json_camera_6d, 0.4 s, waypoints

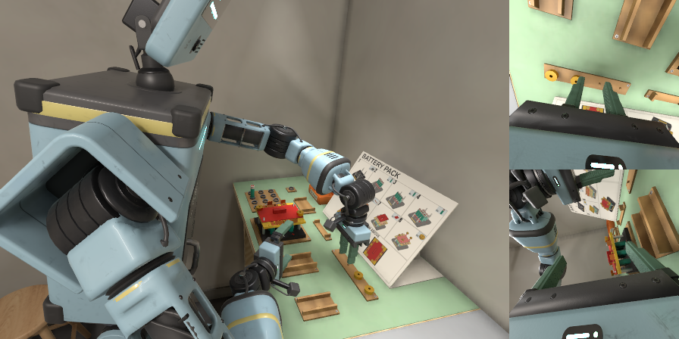R 96 208 783, 54 -33 77, 1 92 39, 110. L 279 257 819, 1 92 40, -23 -39 89, 35. Base. Camera 633, 0 -92 -40
{"right": {"position": [0.096, 0.208, 0.783], "rotation": [0.839, 0.200, -0.505, 0.014, 0.921, 0.389], "gripper": 0.110}, "left": {"position": [0.279, 0.257, 0.819], "rotation": [-0.974, 0.101, -0.203, -0.226, -0.391, 0.892], "gripper": 0.035}, "base": [0.000, 0.000, 0.000]}

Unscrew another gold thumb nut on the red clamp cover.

{"right": {"position": [0.095, 0.208, 0.783], "rotation": [0.839, 0.201, -0.506, 0.014, 0.921, 0.389], "gripper": 0.110}, "left": {"position": [0.172, 0.177, 0.891], "rotation": [-0.998, -0.020, 0.064, 0.067, -0.398, 0.915], "gripper": 0.035}, "base": [0.000, 0.000, 0.000]}
